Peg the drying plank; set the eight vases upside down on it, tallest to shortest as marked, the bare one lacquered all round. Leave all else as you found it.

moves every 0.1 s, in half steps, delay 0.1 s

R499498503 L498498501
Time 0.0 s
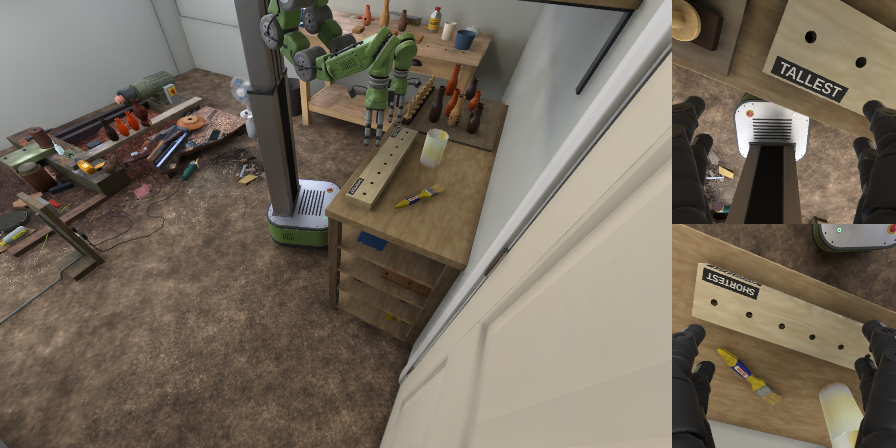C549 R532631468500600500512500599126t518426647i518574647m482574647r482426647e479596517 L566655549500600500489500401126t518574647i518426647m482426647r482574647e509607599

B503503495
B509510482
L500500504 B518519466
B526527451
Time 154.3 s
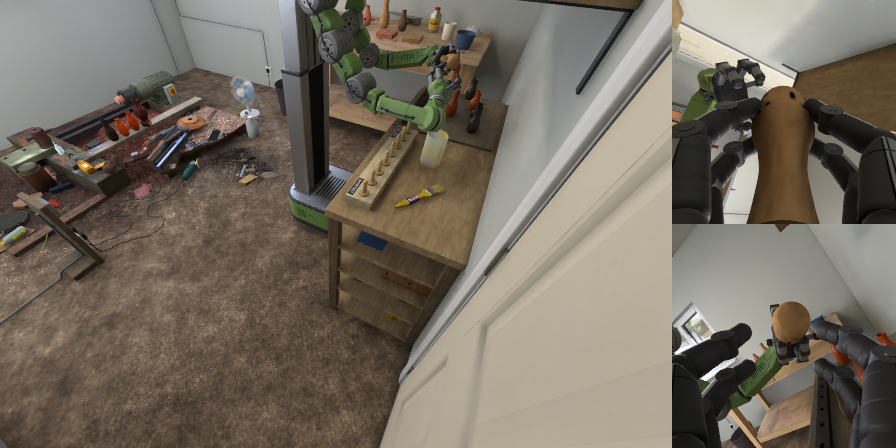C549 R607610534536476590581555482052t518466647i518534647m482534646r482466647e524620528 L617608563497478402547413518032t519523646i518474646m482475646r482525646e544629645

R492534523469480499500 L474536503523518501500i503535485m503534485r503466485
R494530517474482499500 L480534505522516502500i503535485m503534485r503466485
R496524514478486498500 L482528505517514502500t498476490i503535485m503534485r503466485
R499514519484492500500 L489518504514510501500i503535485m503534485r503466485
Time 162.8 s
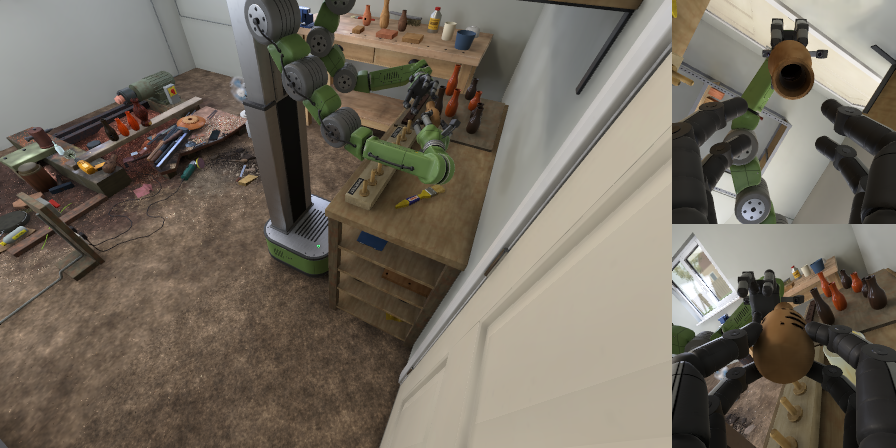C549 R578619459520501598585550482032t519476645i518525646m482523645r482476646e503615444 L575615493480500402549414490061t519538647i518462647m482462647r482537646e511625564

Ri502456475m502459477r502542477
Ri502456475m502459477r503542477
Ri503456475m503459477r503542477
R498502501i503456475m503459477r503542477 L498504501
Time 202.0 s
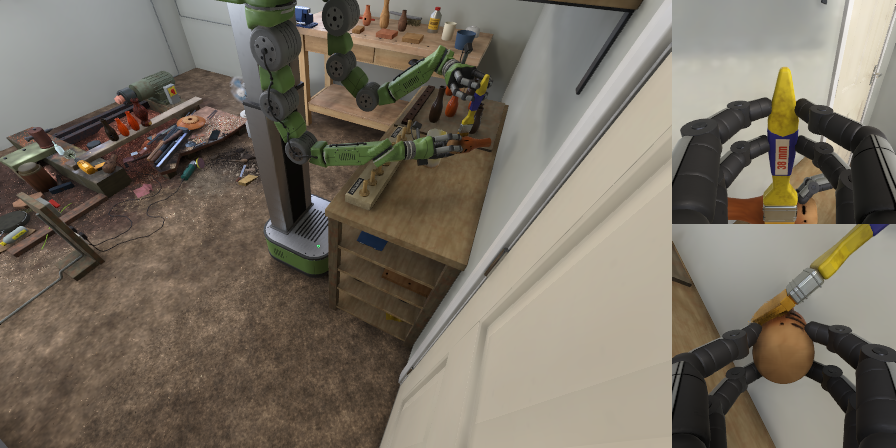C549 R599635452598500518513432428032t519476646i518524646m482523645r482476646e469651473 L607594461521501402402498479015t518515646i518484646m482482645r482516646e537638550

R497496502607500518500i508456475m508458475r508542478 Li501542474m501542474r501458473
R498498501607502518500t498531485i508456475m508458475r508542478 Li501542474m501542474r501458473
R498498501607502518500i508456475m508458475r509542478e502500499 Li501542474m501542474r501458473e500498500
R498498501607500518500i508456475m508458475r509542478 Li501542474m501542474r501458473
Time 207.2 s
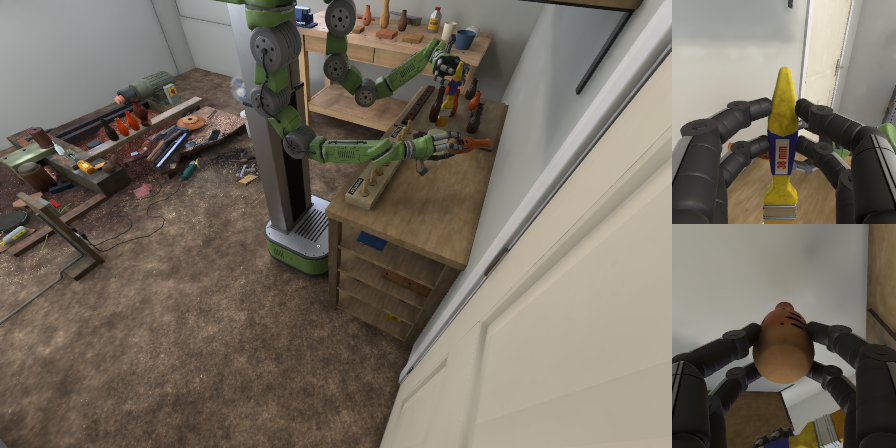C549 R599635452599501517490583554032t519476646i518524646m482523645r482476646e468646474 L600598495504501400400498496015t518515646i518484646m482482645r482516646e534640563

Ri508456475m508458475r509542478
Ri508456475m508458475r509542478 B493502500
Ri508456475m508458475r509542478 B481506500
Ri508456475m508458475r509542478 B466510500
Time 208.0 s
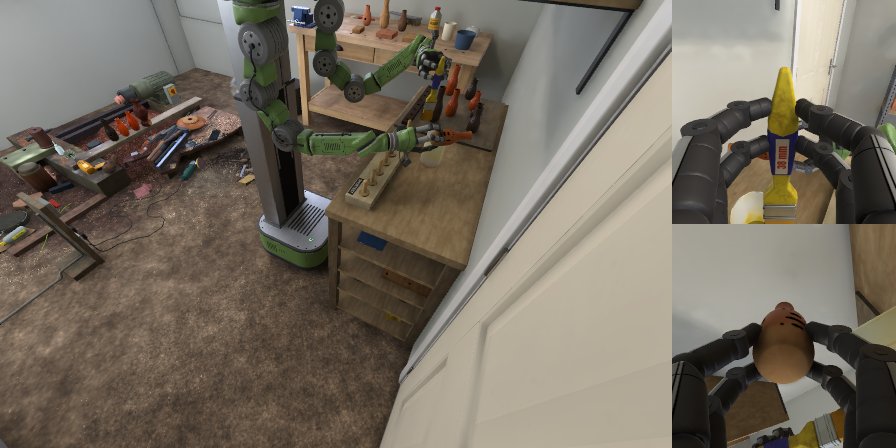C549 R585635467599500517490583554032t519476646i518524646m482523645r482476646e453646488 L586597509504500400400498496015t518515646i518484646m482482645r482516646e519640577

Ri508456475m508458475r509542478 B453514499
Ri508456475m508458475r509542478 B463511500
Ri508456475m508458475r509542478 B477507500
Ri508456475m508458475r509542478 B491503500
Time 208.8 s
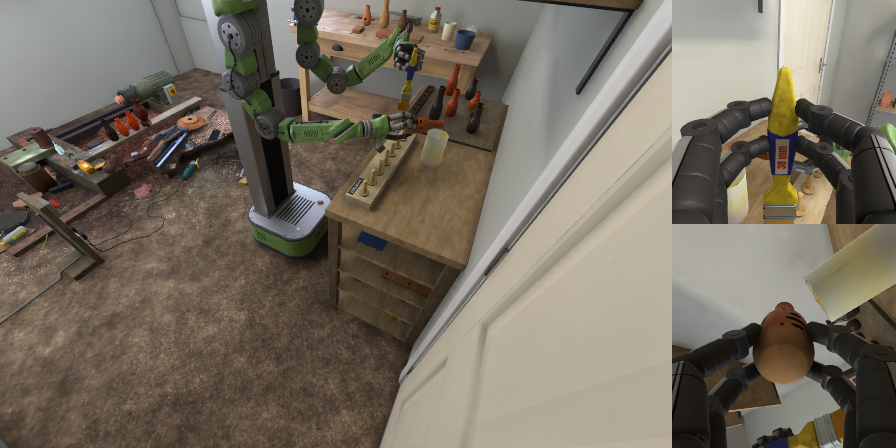C549 R569636483599501517490583554032t519476646i518524646m482523645r482476646e437646505 L570598526504501400400498496015t518515646i518484646m482482645r482516646e503640594

Ri508456475m508458475r509542478
Ri508456475m508458475r509542478
Ri508456475m508458475r509542478
Ri508456475m508458475r509542478
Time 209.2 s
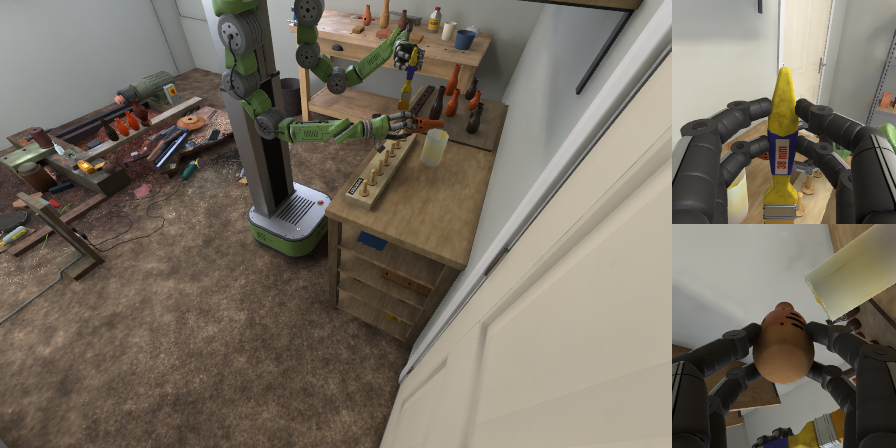C549 R568635484599501517490583554032t519476646i518524646m482523645r482476646e437646505 L569597527504500400400498496015t518515646i518484646m482482645r482516646e503640594

Ri508456475m508458475r509542478
Ri508456475m508458475r509542478
R496494505496496500500i508456475m508458475r509542478 L496496505
R497492506490492503500i508456475m508458475r509542478 L495496507
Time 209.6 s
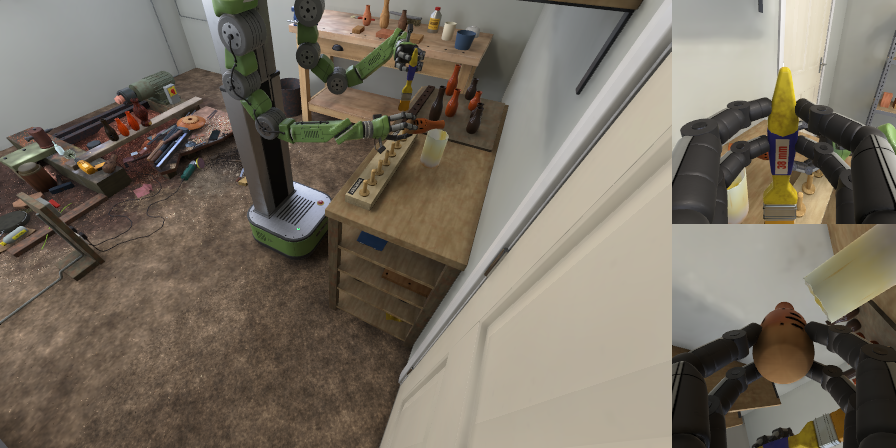C549 R569636484599501517490583554032t519476646i518524646m482523645r482476646e437646505 L570598526504500400400498496015t518515646i518484646m482482645r482516646e503640594

R497488506485486506500i508456475m508458475r509542478 L497498506497502499500
R498488508482482508500i508456475m508458475r509542478 L499498507
R499486510478480510500i508456475m508458475r509542478 L500498509498502501500
R499484510474476510500i508456475m508458475r509542478 L499498510498502501500
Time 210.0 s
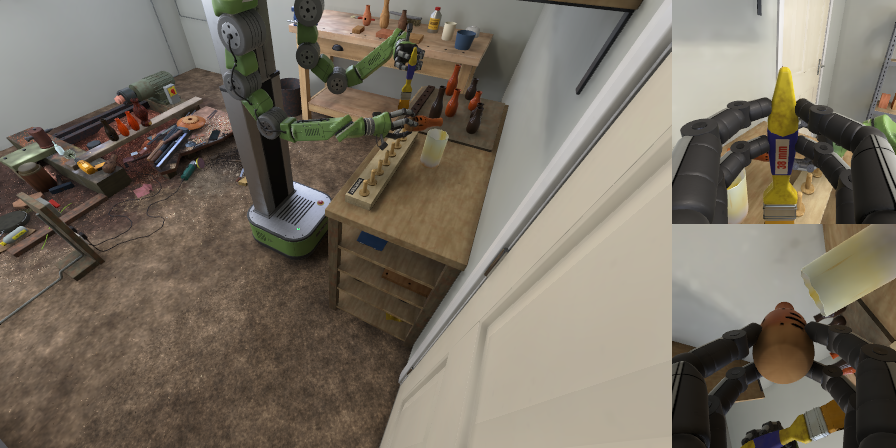C549 R568634486596507526482588544032t519476646i518524646m482523645r482476646e440644503 L570597528503499400400498497015t518515646i518484646m482482645r482516646e503640595

R498482513472474511500i508456475m508458475r509542478 L497498511497502499500
R498480513474476510500i508456475m508458475r509542478 L498498513496502500500
R498482513474476510500i508456475m508458475r509542478 L499498514496502500500
R498484513475476512500i508456476m508458475r509542478 L500496516496502500500
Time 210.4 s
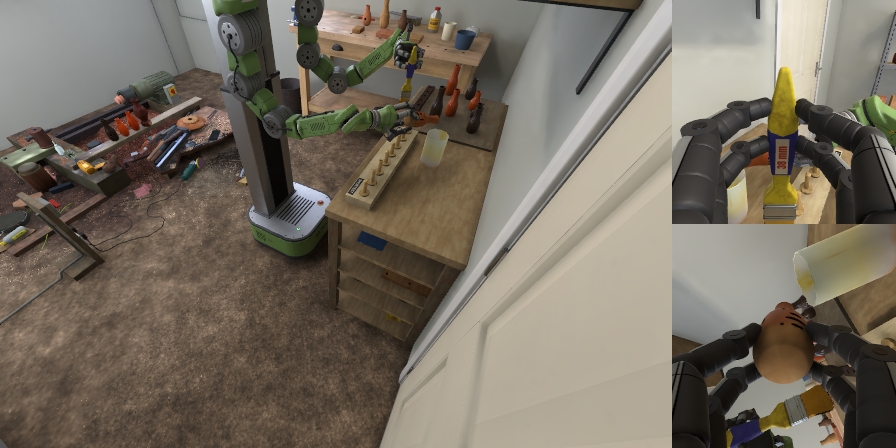C549 R568631489589521540469593521032t519476646i518524646m482523645r482476646e447640499 L570597530502497400400497498015t518515646i518484646m482482645r482516646e504640596

R498484513475476512500i508456476m508458475r509542478 L499496519495502498500
R499484514474476510500i508456475m508458475r509542478 L499496519495504498500
R499484514474476510500i508456475m508458475r509542478 L500496521496504500500
R499486514474474510500i508456475m508458475r509542478 L498496522494504501500
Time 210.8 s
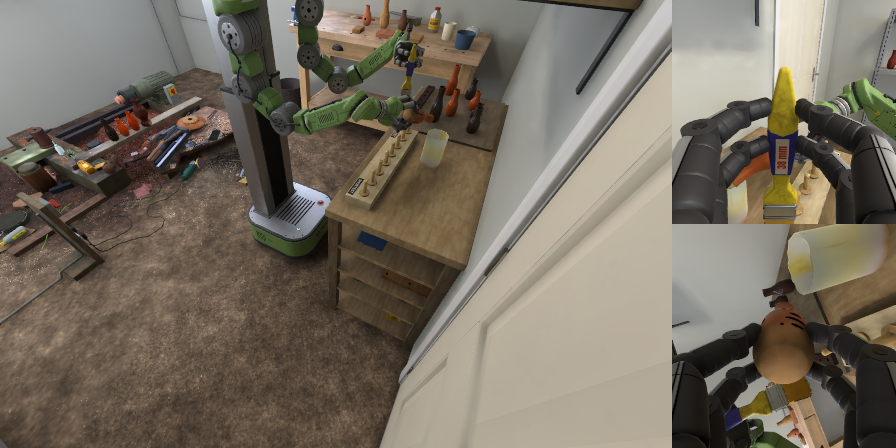C549 R568628492579537549459591496032t519476646i518524646m482523645r482476646e456634494 L570597534500493400400498500015t518515646i518484646m482482645r482516646e504640597

R499488514472474511500i508456476m508458475r509542478 L499498523493504499500
R499488514472476511500i508456476m508458475r509542478 L500498525493504499500
R499488514475476512500i508456475m508458475r509542478 L500498525493504499500
R499488514475476512500i508456475m508458475r509542478 L499498526493504499500
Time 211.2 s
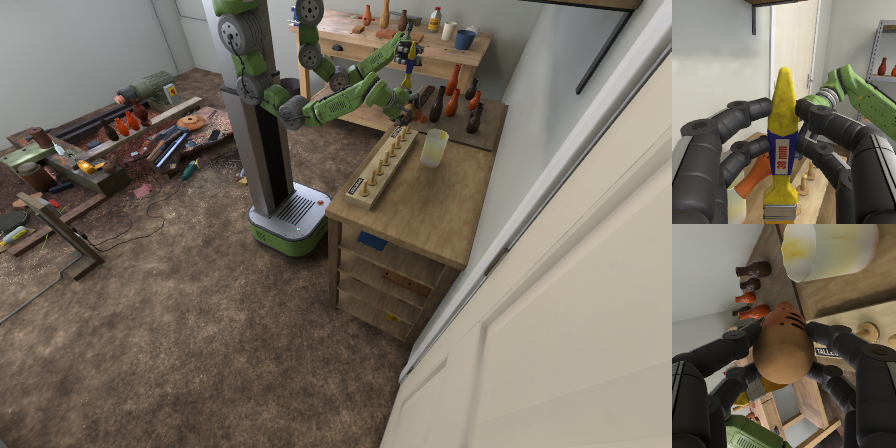C549 R568626495565554553455584469032t519476646i518524646m482523645r482476646e465627492 L571596539497488401400498503015t518515646i518484646m482482645r482516646e505640598

R499488514474476510500i508456475m508458475r509542478 L499496526493504499500
R497492515474476510500i508456476m508458475r509542478 L500496525493504499500
R499492514474476510500i508456476m508458475r509542478e533450506 L500498525494504501500e506500503
R499492514474476510500i508456475m508458475r509542478 L500498525494504501500
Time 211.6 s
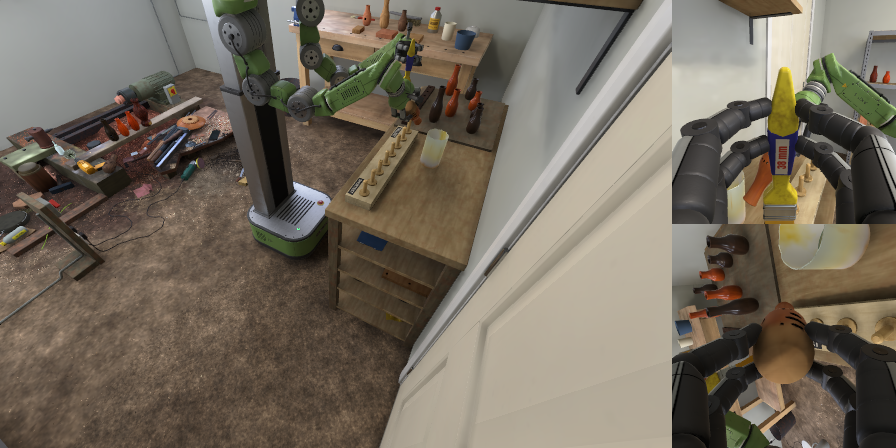C549 R568625498550570552456572446032t519476646i518524646m482523645r482476646e473618491 L571596545494483402400498506015t518515646i518484646m482482645r482516646e506640600

R497494515474476510500i508456475m508458475r509542478 L501498522493504499500
R498496517474476510500i508456475m508458475r509542478 L500500521493504499500
R500494516474476510500i508456476m508458475r509542478 L499498519494504501500
R499496514472476511500i508456476m508458475r509542478 L499498519496504500500
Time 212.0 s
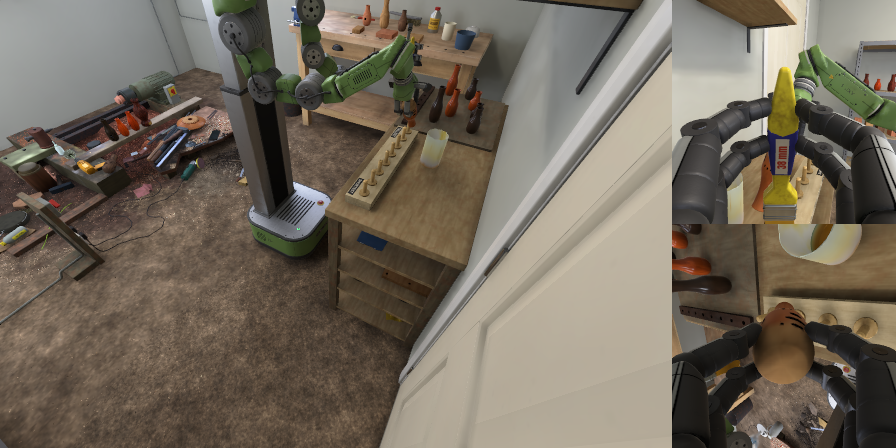C549 R568625501534583544463555425032t519476646i518524646m482523645r482476646e480608494 L572596550491478403400498509015t518515646i518484646m482482645r482516646e507640601

R497498515472476511500i508456475m508458475r509542478 L500498516495504498500
R498498517474476510500i508456475m508458475r509542478 L499498514
R497498515474476510500i509456476m508458475r509542478 L498496513496502500500
R497500515474476510500i509456476m508458475r509542478 L498496513496502500500
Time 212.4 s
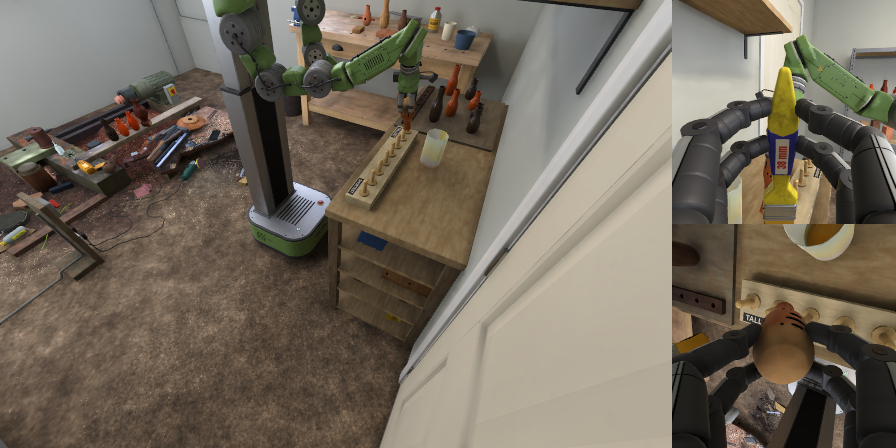C549 R568625504520593531475535410032t519476646i518524646m482523645r482476646e487600499 L573596554489475404401498512015t518515646i518484646m482482645r482516646e508640603

R497500515474476510500i509456476m508458475r509542478 L499498510497502499500
R497500515474478510500i509456475m508458475r509542478 L498500508497502499500
R497500515475478509500i509456475m508458475r509542478 L498500505498502501500
R496500514480480509500i509456476m508458475r509542478 L498498505498502501500
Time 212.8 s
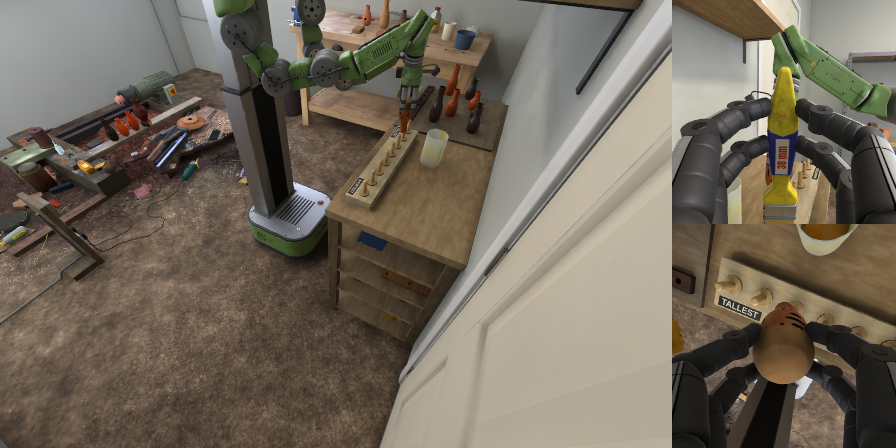C549 R567626507507599514490514402032t519476646i518524646m482523645r482476646e492594505 L573596557488472405401499513015t518515646i518484646m482482645r482516646e509640603

R496500509485486506500i509456476m508458475r509542478 L496496505
R497500506490492503500i509456476m508458475r509542478 L498498504
R497498502496496500500i509456475m508458475r509542478 L497498502499500498500
R496498500i509456475m508458475r509542478
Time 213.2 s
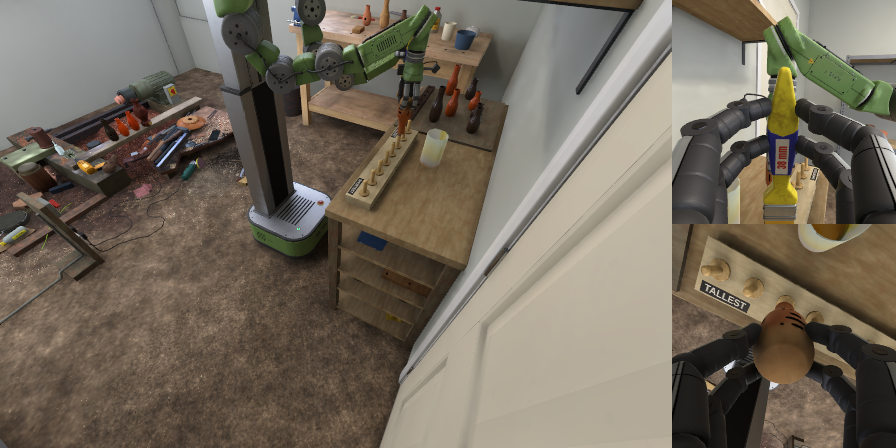C549 R567626510501600502501502400032t519476646i518524646m482523645r482476646e494591509 L573596558487471405401498514015t518515646i518484646m482482645r482516646e510639604

R496498500500500500500i509456476m508458475r509542478
Ri509456476m508458475r509542478
Ri509456476m508458475r509542478
Ri509456476m508458475r509542478
